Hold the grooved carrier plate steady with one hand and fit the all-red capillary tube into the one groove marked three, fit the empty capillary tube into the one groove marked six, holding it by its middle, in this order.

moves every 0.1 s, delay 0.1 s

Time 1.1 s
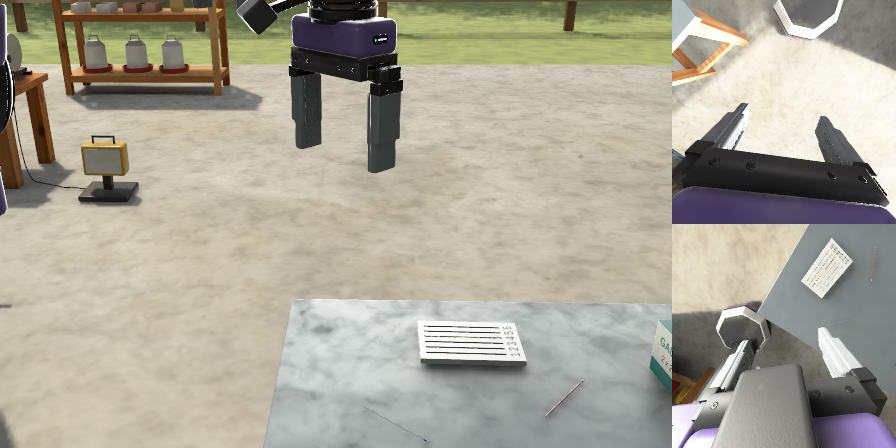C524 R502557418500600500567500426094e425467424 L462532507500600500433500574094e381494525

hold
R500502500 L500502500
R500508500e500508500 L500508500e500508500
R500516500e500517500 L500516500e500516500
R500525500e500525500 L500525500e500525501
R500533500e502528500 L500532500e500529503
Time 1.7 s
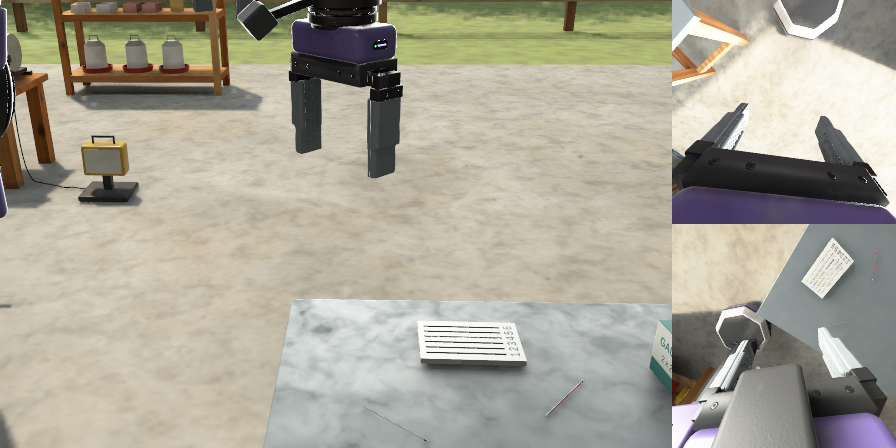C524 R501559418500600500568500426094e426469424 L462534507500600500433500574094e381496526

R500533500e502528500 L500533500e500529503
R500531500e501528500 L500531500e500528502
R500529500e500528500 L499529500e500528501
R499527500e499528500 L499527500e500528500
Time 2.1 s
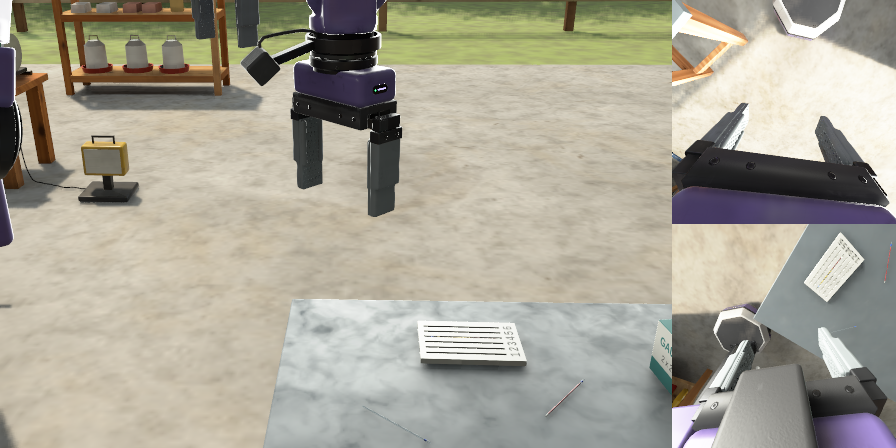C524 R502569418500600500568500426094e426478424 L462544507500600500433500574094e381505526

R499527500e499528500 L499527500e500528500
R499527500e499528500 L500527500e500528499
R500527500e500528500 L500528500e500528499
R500524500e498528500 L500525500e500527498
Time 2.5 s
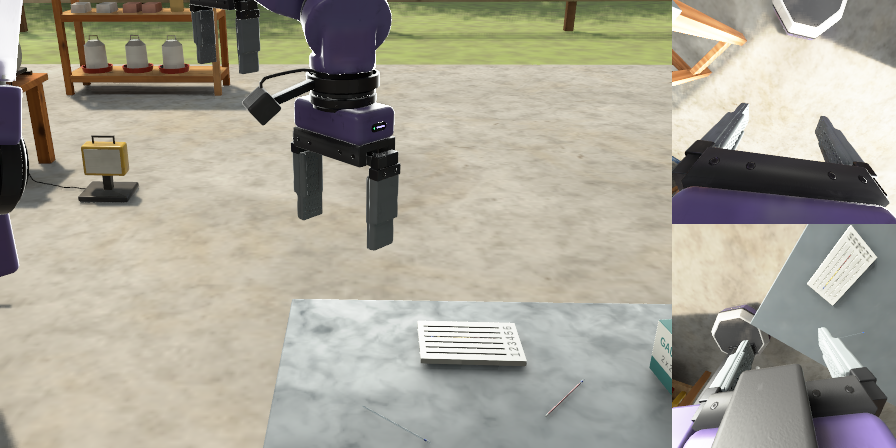C524 R501578418500600500568500426094e426487424 L461553507500600500433500574094e381514526

R500518500e497524500 L500518500e500522497
hold
hold
hold
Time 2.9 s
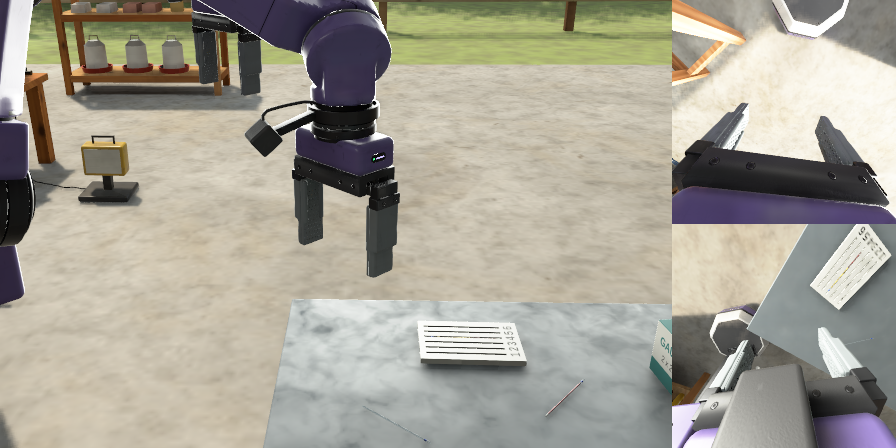C524 R502585418500600500567500426094e425494424 L462560507500600500433500574094e381521526

R500500500
hold
hold
R505502499500503500500 L505504489496494497460
R510504497500507500500e511505509 L510509477492487493460
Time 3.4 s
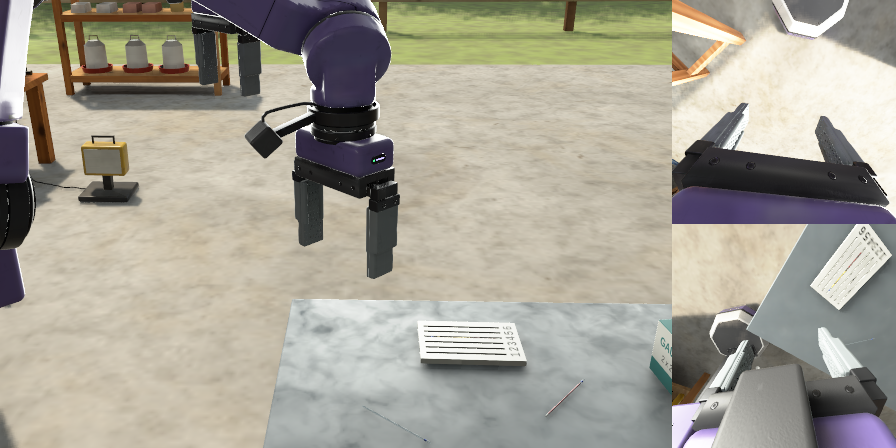C524 R502585418500600500568500426094e425495424 L462560507500600500433500574094e381521525

R517507494500512500500e519509516 L517516462487479489460
R522509493500515500500e524512522 L521520451482473486460
R525510492500517500500e527514523 L524521444478469485460
R526510492500518500500e528514517 L524521441475468486500
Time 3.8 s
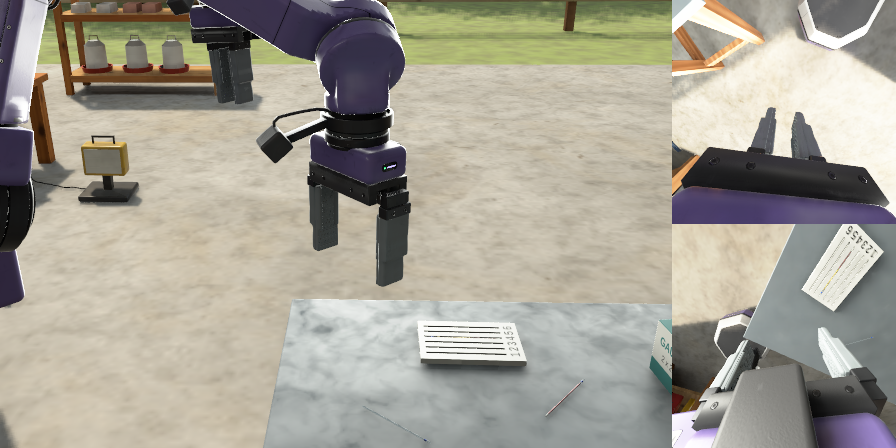C524 R506586416500600500560500420094e430497428 L466564497510599490421514560013e382525529

R526510491500519499500 L524520440473468487500
R526510491500519499500 L523520441471469489500
R526510491500519499500 L522521442469470490500
R526510492500518500500 L520521444467471491500
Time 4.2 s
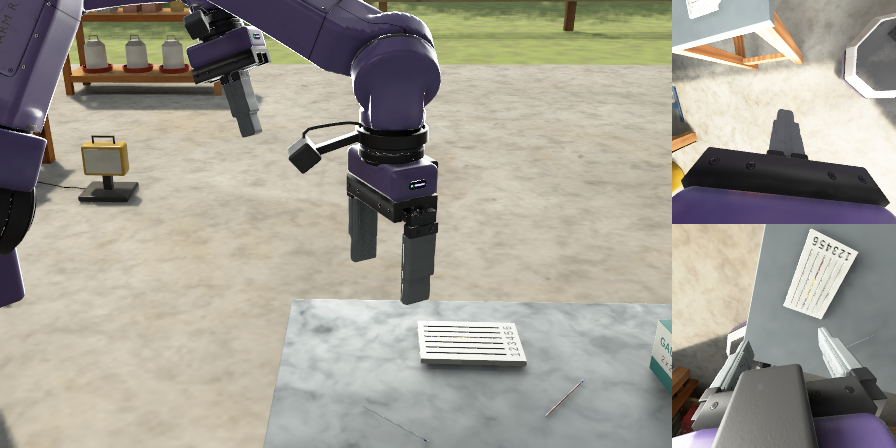C524 R515590413500600500540500408094e441502432 L474571477533589469410539518000e385536536

R526510492500518500500 L518521445465473493500
R526510492500518500500 L517522447464474494500
R527510491500519499500 L515522449463476496500
R526510491500519499500 L513523451462478497500
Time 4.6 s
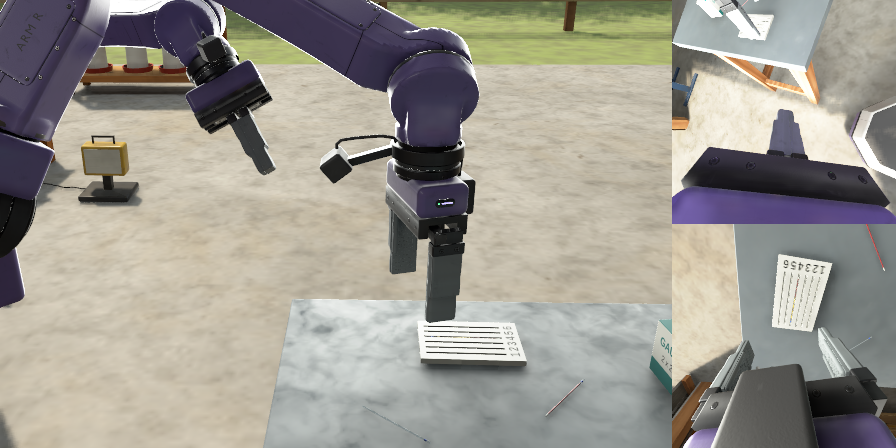C524 R522593411499600500523500403094e448505431 L479577462548575454413544480000e387545539

R526510491499518500500 L510524453461480498500
R525510492500517500500 L508525454460482499500
R521508494500514500500 L504525456459484500500
R515506495500511499500 L502525459460487500500
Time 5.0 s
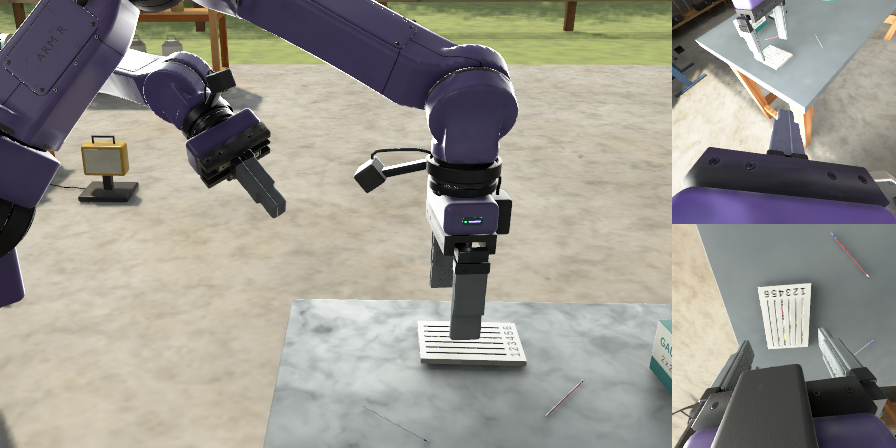C524 R530596408499600500503500400094e456510430 L483585447562552441422530445000e390558539

R508503497 L499520467466491500500
L499514478475494500500
R501500500 L499508488
L499504494493498500500
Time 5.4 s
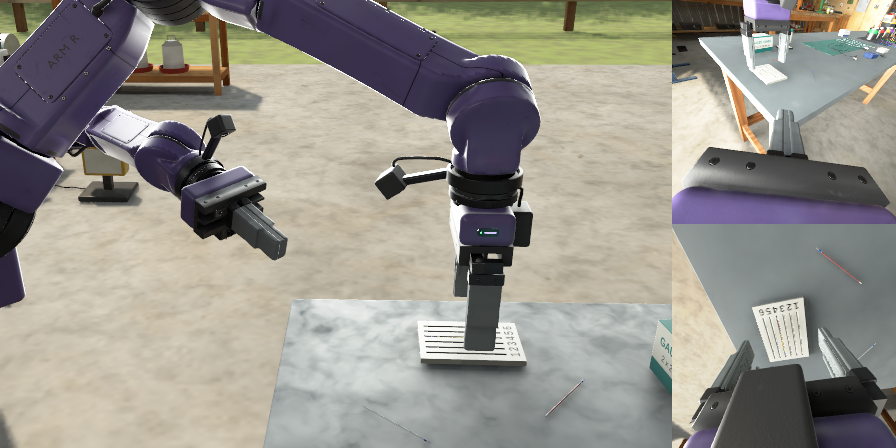C524 R534597407500600500494500400094e459513429 L484592436569529434430505429000e390580535

hold
hold
hold
hold
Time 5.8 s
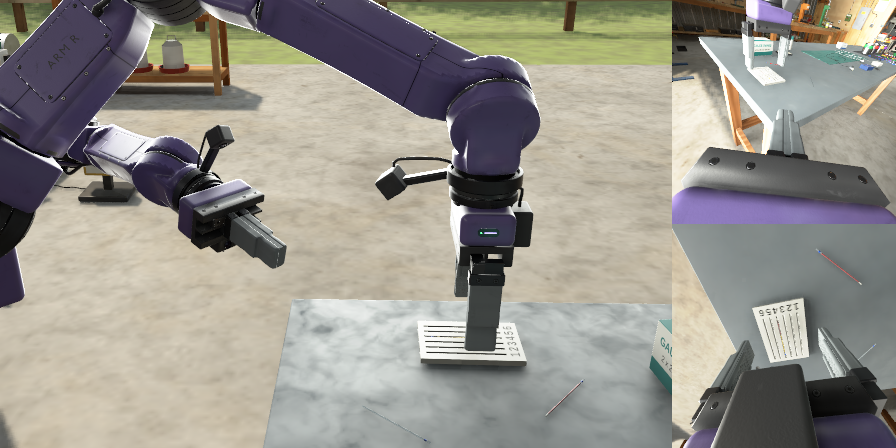C524 R534597407500600500494500400094e459513429 L484593435570525433431500427000e389586534

R500508500 L500500500
R500516500
R499520500
R500518500
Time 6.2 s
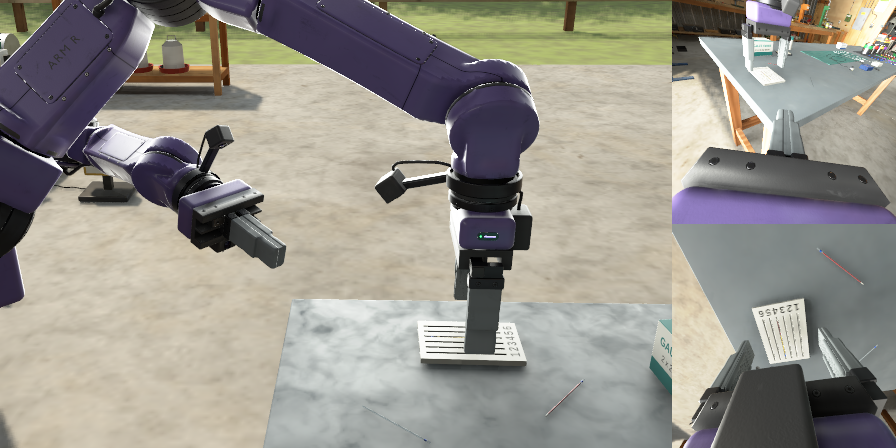C524 R534599407500600500494500400094e459514429 L484593435570525433431500427000e389586534

R499511500
hold
R499502500
hold
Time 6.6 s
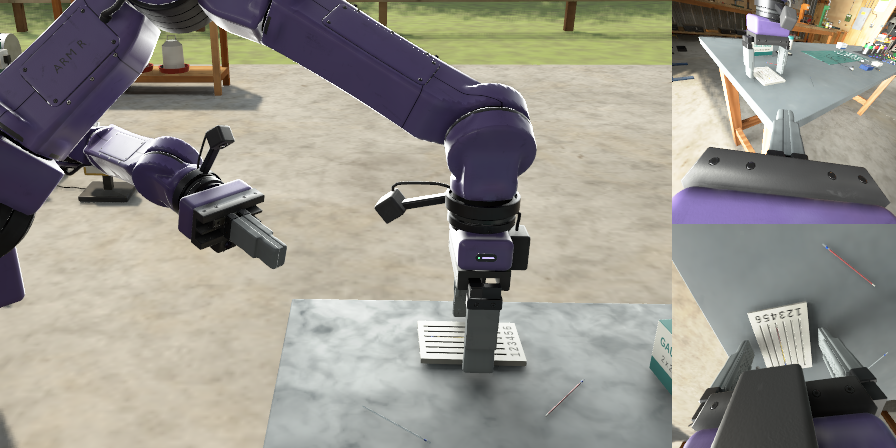C524 R534604407500600500494500400094e461515429 L484593435570525433431500427000e389586534

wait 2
R500500500
R500501500
R500502500
R500503500
R500503500
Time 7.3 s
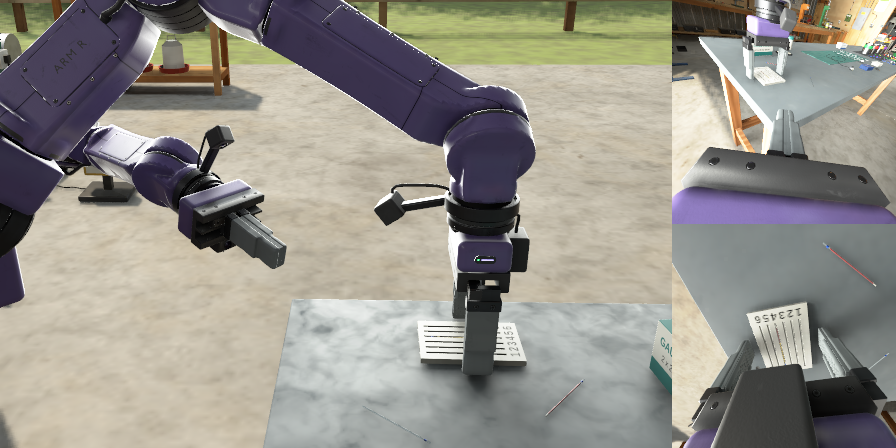C524 R534604406500600500494500400094e461515429 L484593435570525433431500428000e389586534

R500503500
R500503500
R500504500
R500500500
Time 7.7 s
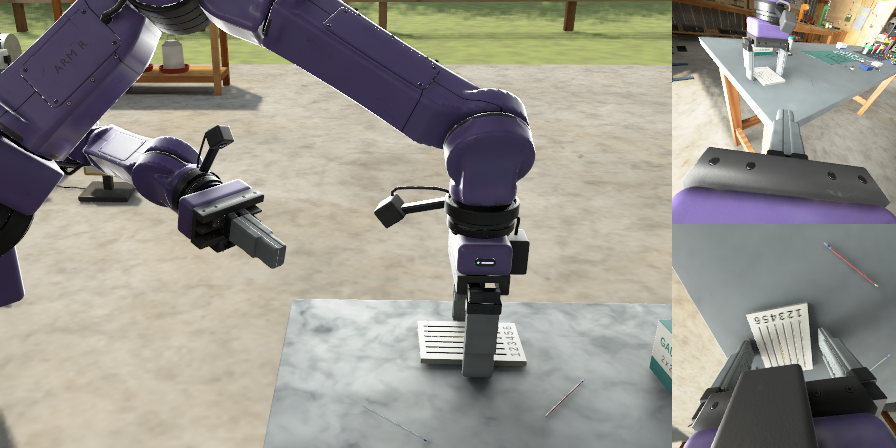C524 R534605406500600500494500400094e461515429 L484593435570525433431500428000e389586534

hold
hold
hold
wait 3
R500499500500501500472
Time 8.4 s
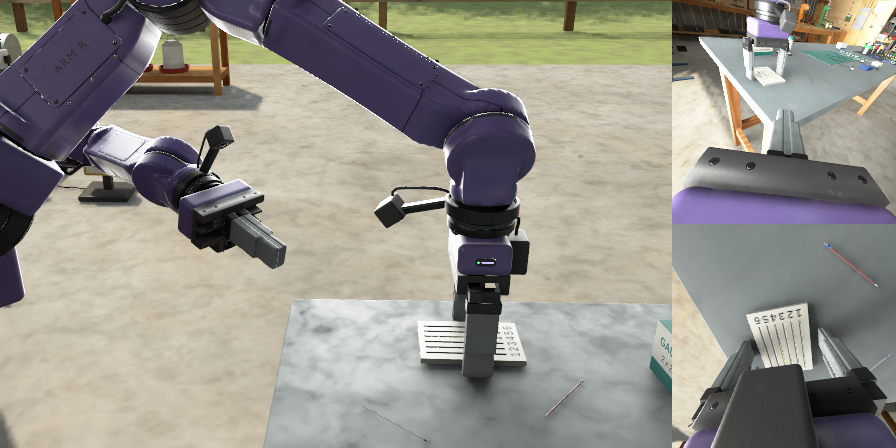C524 R534605406500600500494500400094e461515429 L484593435570525433431500427000e389586534

hold
hold
hold
hold
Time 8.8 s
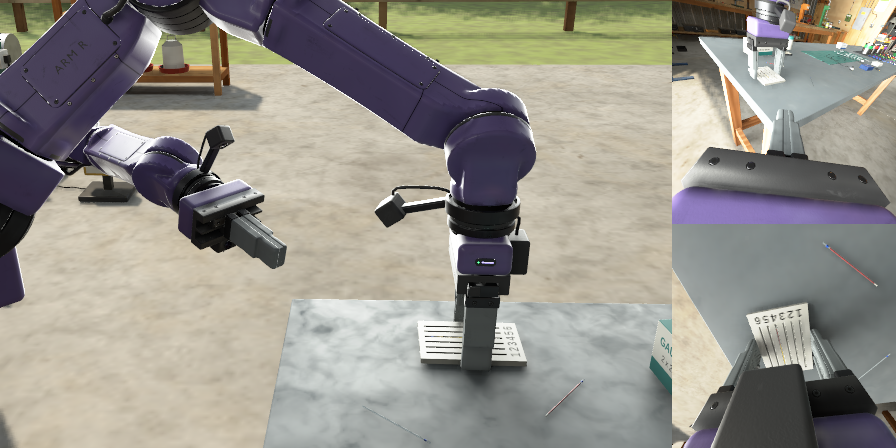C524 R534605406500600500493500400072e461515429 L484593435570525433431500427000e389586534

hold
R496495501500496500500
R493491502500491500500
R488491503500485500500
R484494503500481500500
R481497504500478501500
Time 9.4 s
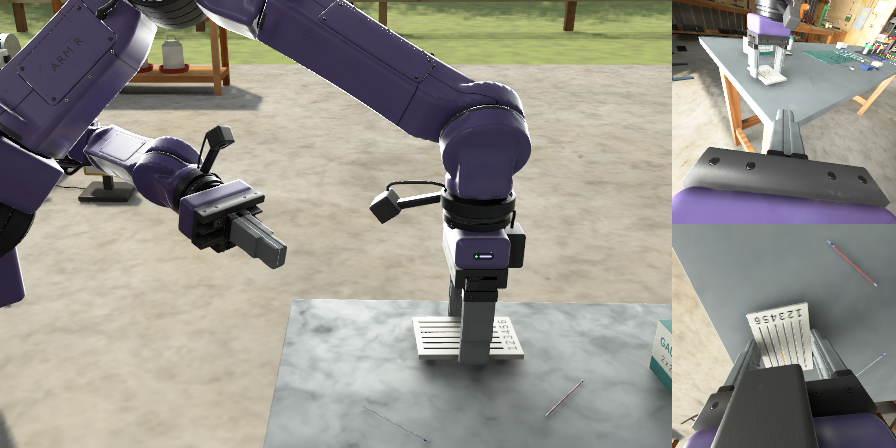C524 R533603407500600500500500400072e459513429 L484593435570525433431500428000e389586534

R481498504500476501500
R481499504500476501500
R480499504500476500500
R480500504500476500500e485489499
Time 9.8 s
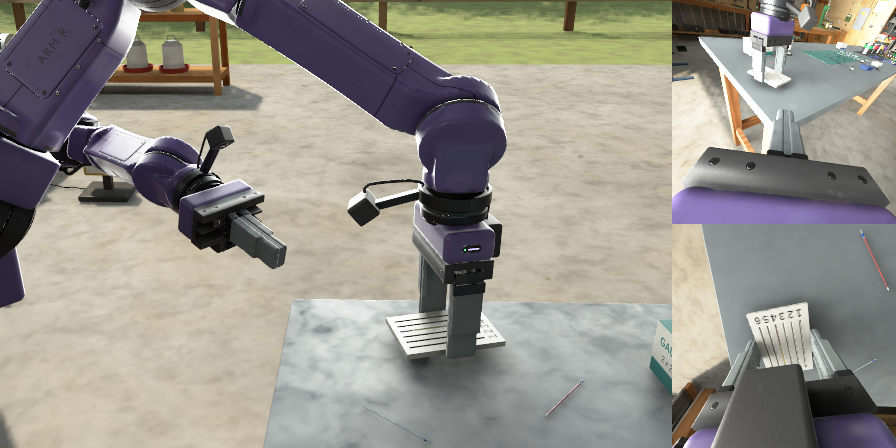C524 R527602408500600500525500403072e455509428 L484593435570525433431500428000e389586534

R480499504500476500500
R480499504500476500500
R480500504500476500500
R480500504500476500500
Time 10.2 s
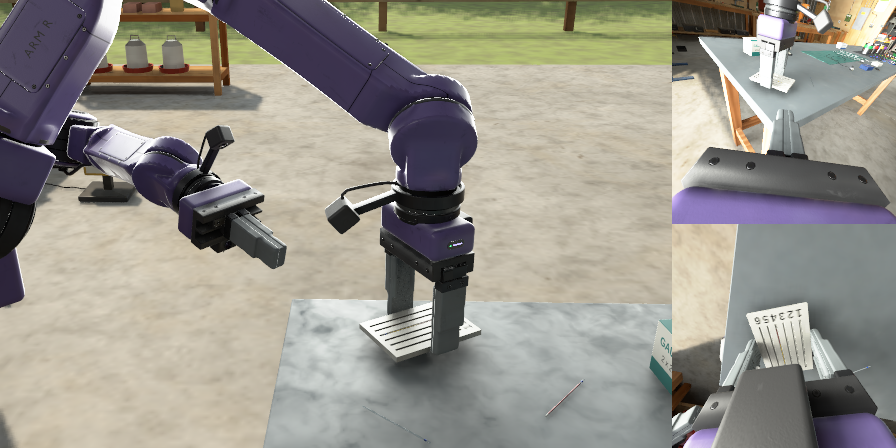C524 R521602409500600500550500413072e450506427 L484593435570525433431500428000e389586534

R480500504500475500500
R480499504500475501500
R480499504500476501500
R481499504500476500500
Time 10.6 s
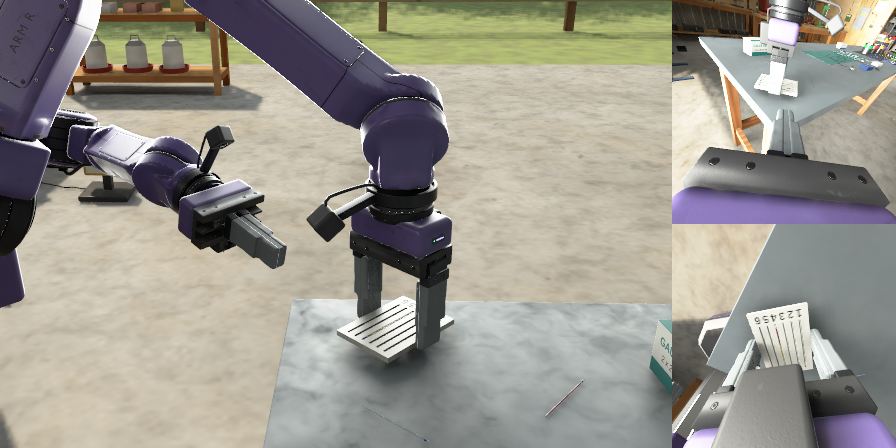C524 R515602411500600500571500430072e445502425 L484593435570525433431500428000e389586534

R480500504500476500500e485491494
R480500504500476500500e485492495
R480499505500476500500e485493500
R481499504500476500500e485495504
